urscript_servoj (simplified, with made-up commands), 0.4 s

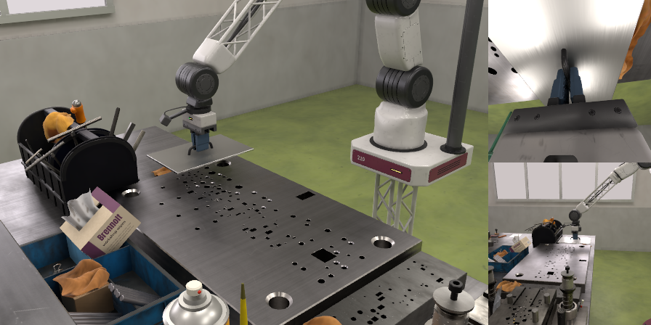R joints 5 17 26 90 0 47 -5, 870 -81 119, 0 -1 -100, 0 -100 1, 7. Camera 1603 1054 632, -57 -72 -39, -78 62 -2
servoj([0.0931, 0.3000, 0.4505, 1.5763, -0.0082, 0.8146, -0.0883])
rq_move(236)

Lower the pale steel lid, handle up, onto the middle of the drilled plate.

servoj([-0.0237, 0.3009, 0.4523, 1.5726, -0.0035, 0.8175, 0.0242])
rq_move(251)
